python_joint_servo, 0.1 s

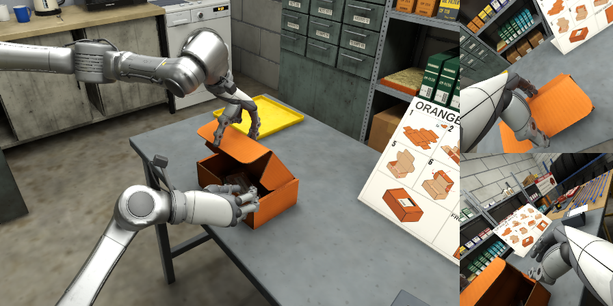R joints 7 25 -22 118 -24 -57 127, 652 -259 161, 81 47 -35, 51 -86 0, 20, tips 16 32 134, 25 69 135, 7 69 136, -11 43 71. L joints 79 9 -60 71 47 -95 80, 716 -112 196, -20 -4 -98, -96 -19 21, 92, tips 10 4 133, 25 -105 135, 7 -105 135, -11 -44 71. Torso joints 728. Base. Camera 352 -799 667, 38 75 -55, 89 -46 -3
right.servo_j([0.127, 0.441, -0.389, 2.063, -0.414, -0.999, 2.210])
right.gripper.move(0.020)
right.move_thumb(0.016, 0.032, 0.134)
right.move_index(0.025, 0.069, 0.135)
right.move_middle(0.007, 0.069, 0.136)
right.move_ring(-0.011, 0.043, 0.071)
left.servo_j([1.371, 0.159, -1.043, 1.235, 0.827, -1.660, 1.402])
left.gripper.move(0.092)
left.move_thumb(0.010, 0.004, 0.133)
left.move_index(0.025, -0.105, 0.135)
left.move_middle(0.007, -0.105, 0.135)
left.move_ring(-0.011, -0.044, 0.071)
torso.move(0.728)
base.move(0.000, 0.000, 0.000)

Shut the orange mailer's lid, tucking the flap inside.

right.move_thumb(0.015, 0.032, 0.134)
left.servo_j([1.407, 0.126, -1.001, 1.082, 0.922, -1.639, 1.306])
left.gripper.move(0.091)
left.move_thumb(0.010, 0.003, 0.134)
left.move_index(0.025, -0.104, 0.135)
